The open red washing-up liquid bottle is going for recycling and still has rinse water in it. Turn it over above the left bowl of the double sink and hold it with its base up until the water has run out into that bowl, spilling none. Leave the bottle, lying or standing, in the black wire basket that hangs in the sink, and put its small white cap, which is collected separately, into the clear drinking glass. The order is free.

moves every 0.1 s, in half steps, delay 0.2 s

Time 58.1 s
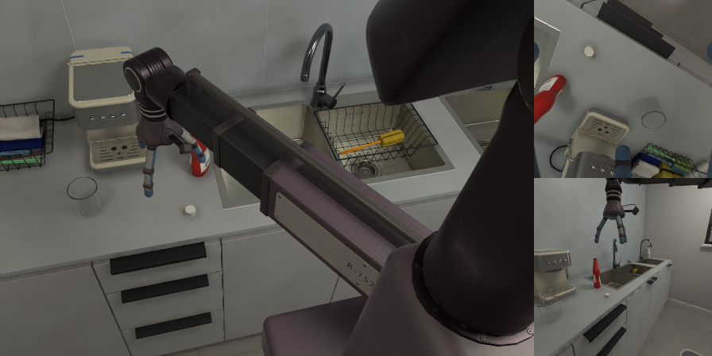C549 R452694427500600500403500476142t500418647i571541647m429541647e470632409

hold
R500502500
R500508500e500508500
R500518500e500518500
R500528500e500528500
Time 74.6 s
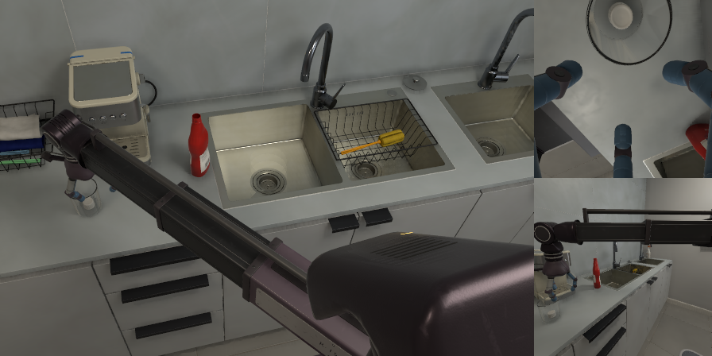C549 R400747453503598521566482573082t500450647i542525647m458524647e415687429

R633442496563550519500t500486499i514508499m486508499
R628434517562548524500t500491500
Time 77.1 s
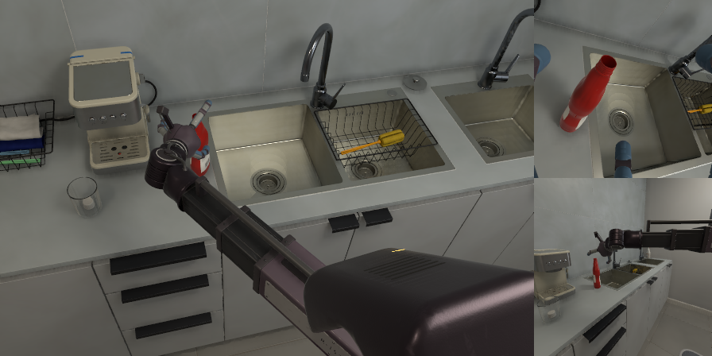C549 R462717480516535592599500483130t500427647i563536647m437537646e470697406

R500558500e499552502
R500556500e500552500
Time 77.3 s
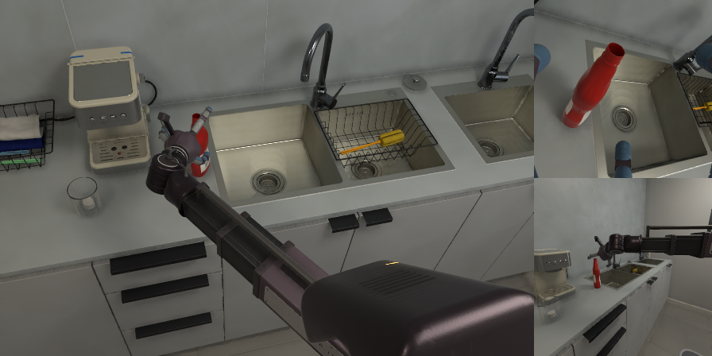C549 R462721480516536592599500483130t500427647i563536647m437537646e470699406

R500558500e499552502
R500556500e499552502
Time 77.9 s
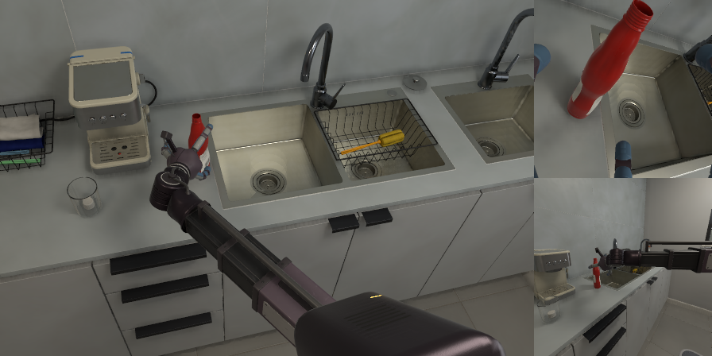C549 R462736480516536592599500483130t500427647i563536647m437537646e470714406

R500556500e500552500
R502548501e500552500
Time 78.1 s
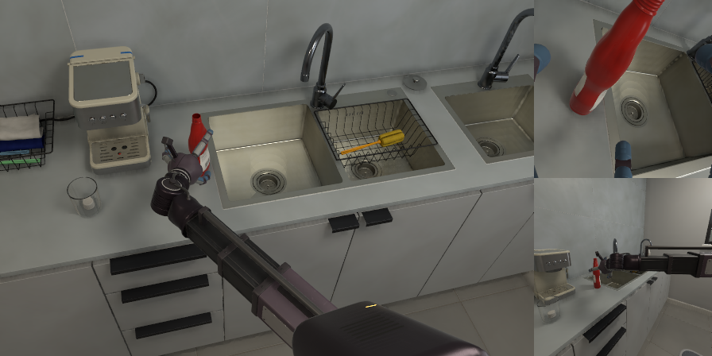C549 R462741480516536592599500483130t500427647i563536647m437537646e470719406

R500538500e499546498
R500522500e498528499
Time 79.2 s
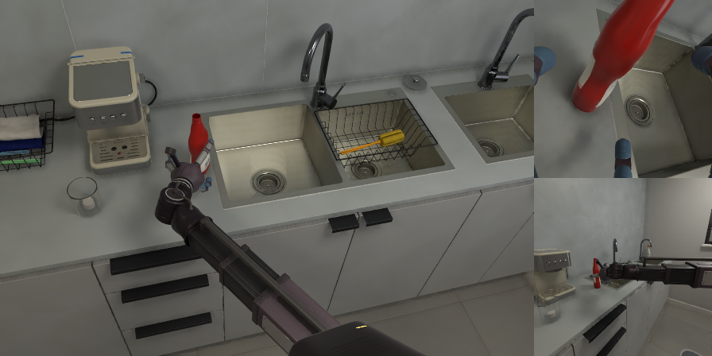C549 R463751484516535593599500483119t500433647i558534647m442534646e470730408

R511500569t500499500i497498500m504498500
R509498554t500500499i499499499m501500499
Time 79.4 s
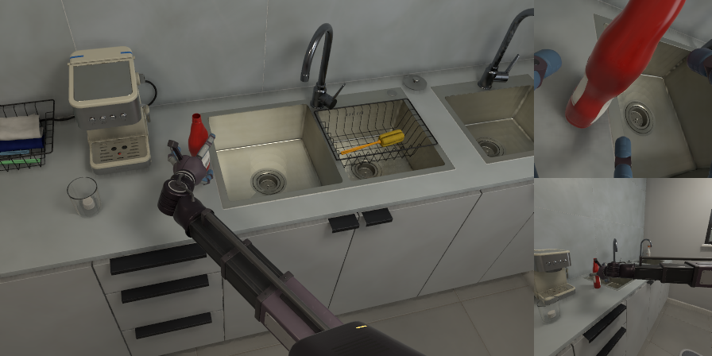C549 R464751491516534593599500483111t500436647i555532647m445532647e470730414

R506498539t500504499
R503498519t500504500
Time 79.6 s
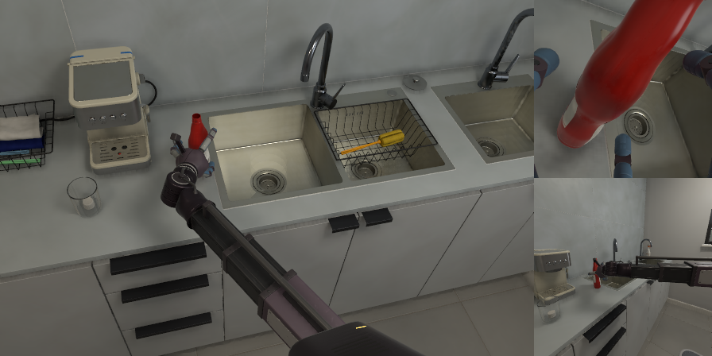C549 R465751497516534593599500483111t500434647i554532647m446531647e471731420

Rt500512501i485491500m515491500
R502500501t500501500i499500500m499500500
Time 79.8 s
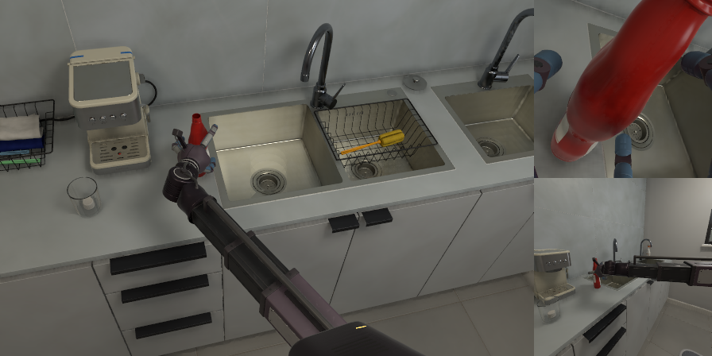C549 R465751500516534593599500483108t500437646i553531647m447531647e471731423

Rt500499500i503502500m497501500
Rm493504500
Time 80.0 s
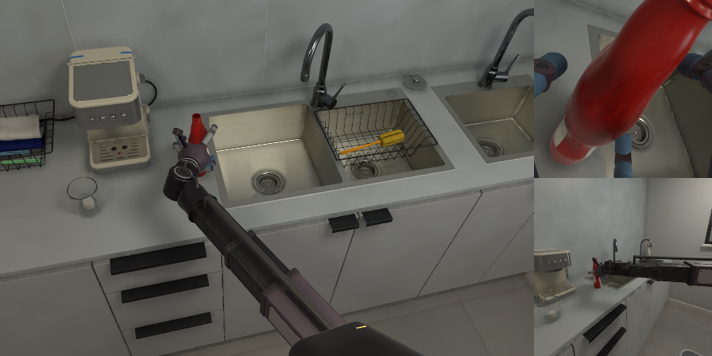C549 R465751501516534593599500483094t500443647i547527647m454527647e471731424

Rt500501500i497498500m503498500
Rt500508500i491494500m510495500
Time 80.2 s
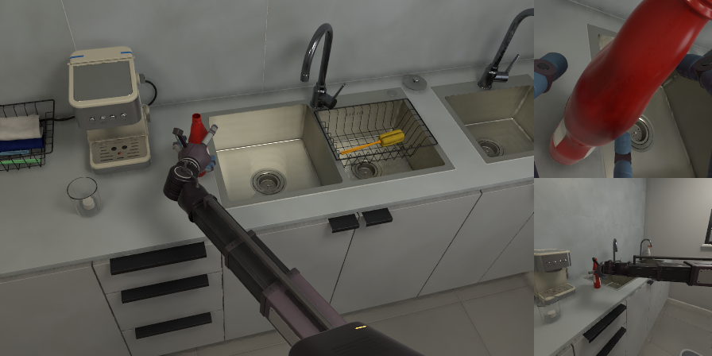C549 R465751501516534593599500483102t500440647i551529647m449529647e471731424

Rt500513500i491494500m510495500
Rt500511500i490495500m510494500
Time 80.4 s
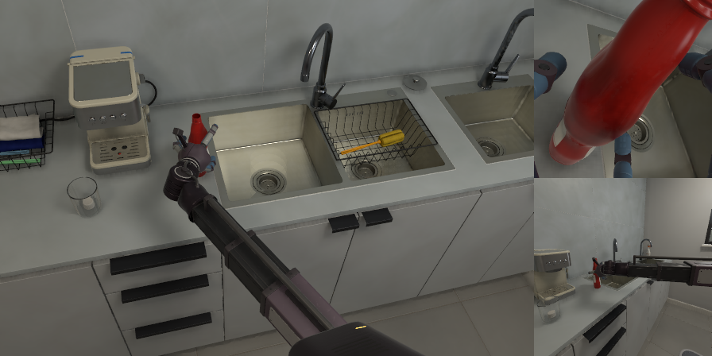C549 R465751501516534593599500483100t500441647i550529647m450528647e471731424

Ri490495500m510494500
Rt500504500i490494500m510494500
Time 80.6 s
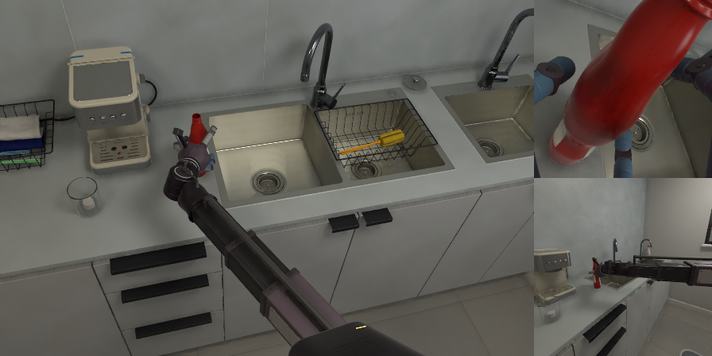C549 R465751501516534593599500483081t500451647i542524647m458524647e471731424

Rt500507500i489494500m511494500
Rt500512500i495497500m505497500
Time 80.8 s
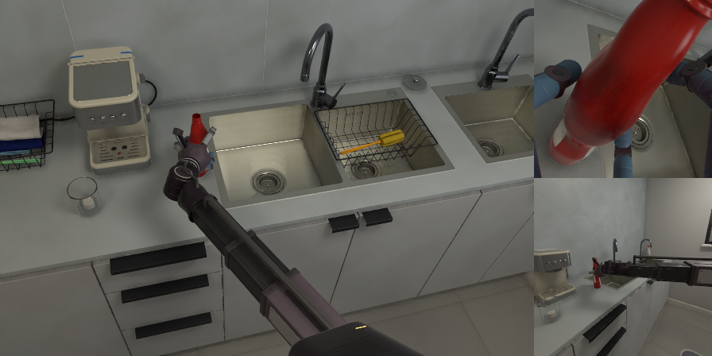C549 R465751501516534593599500483073t500453647i538522647m463521647e471731424

Rt500512500i495497500m505497500
Rt500503499i493495498m506496498
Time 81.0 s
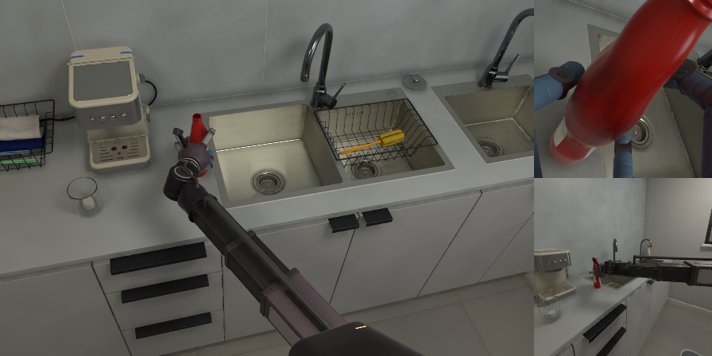C549 R465751501516534593599500483061t500457647i532518647m469518647e471731424

Rt500508497i484489494m515491494
Rt500516494i477484489m522486490
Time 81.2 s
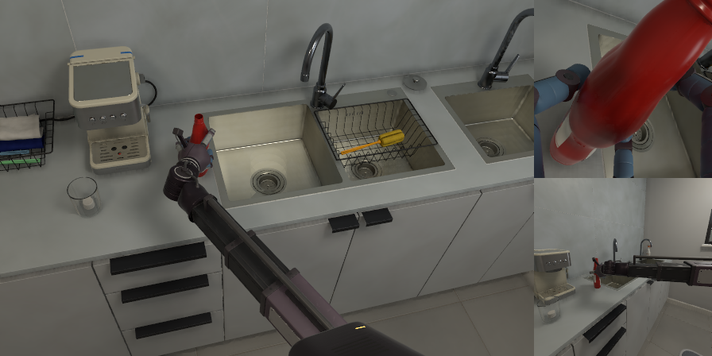C549 R465751501516534593599501483058t500461648i531520647m470518647e471730424

Rt500518495i480486491m518488492
Rt500519494i485487493m510489495
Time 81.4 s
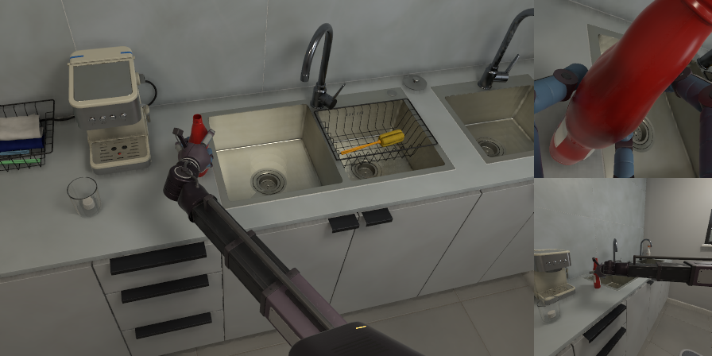C549 R465751501516534593599500483050t500459647i525517645m478516644e471731424

Ri487486493m507489496
Rt500519495
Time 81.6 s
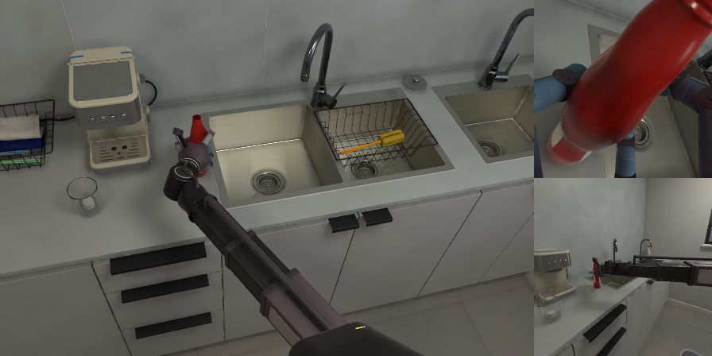C549 R465751501516534593599500483048t500459646i524517645m480516644e471731424

Rt500518495i487485493m507488496
hold
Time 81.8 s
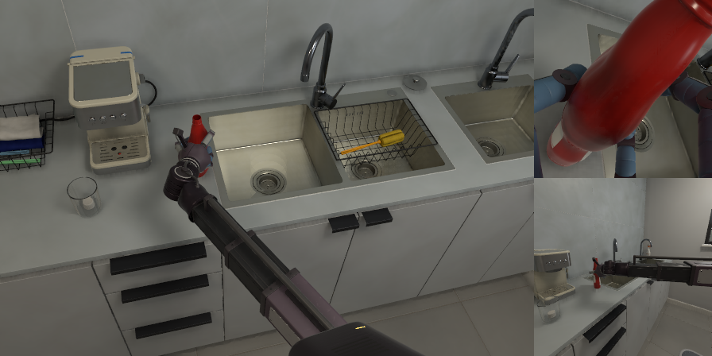C549 R465751501516534593599500483048t500459646i524517645m480516644e471730424

R500498500i488484493m506487496
R500488500e498488501
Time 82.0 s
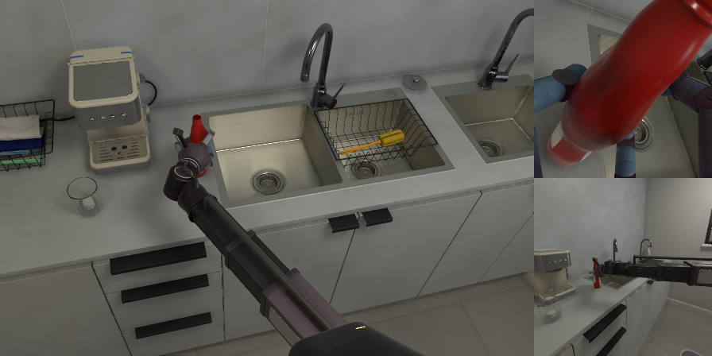C549 R465751501516534593599500483048t500459646i524517645m480515644e471731424

R500474500e498472501
R499460502i489484493m506487496e498458501
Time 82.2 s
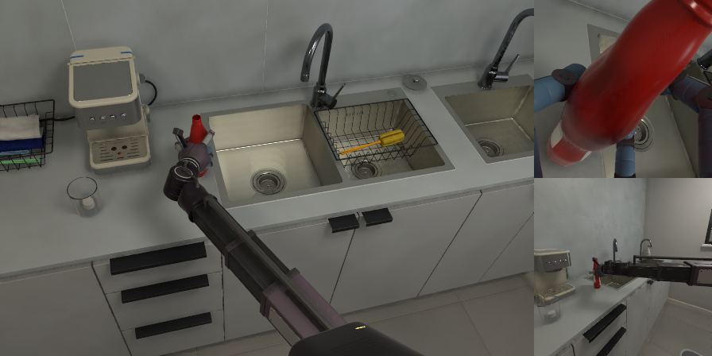C549 R465751501516534593599500483048t500458646i524516645m479515644e471731424

R500458500e499458502
R500470500i491484494m506488496e500470500
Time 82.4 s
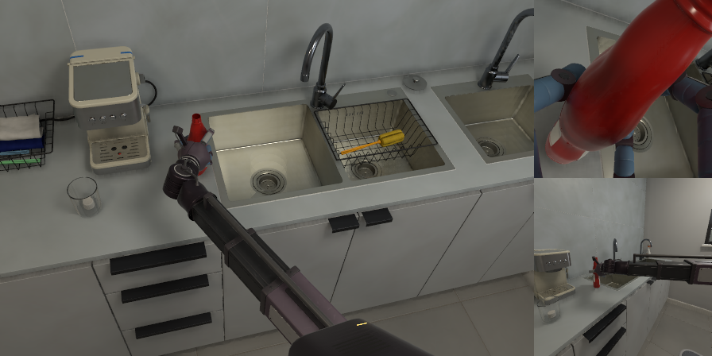C549 R465748501516534593599500483048t500458646i524516645m478514644e471729424

hold
R500496500
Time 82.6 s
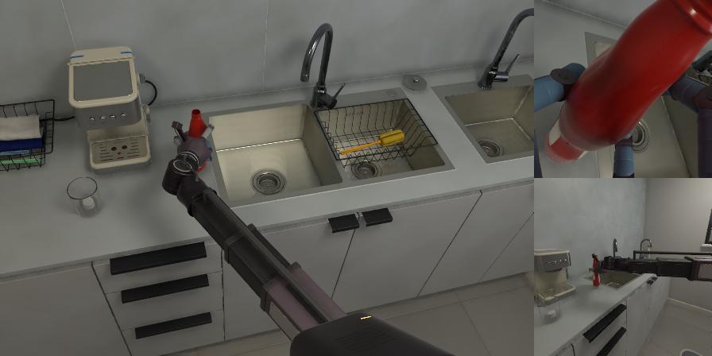C549 R465745501516534593599500483048t500457646i523516645m478514644e471725425

Ri492483494m505488496
hold
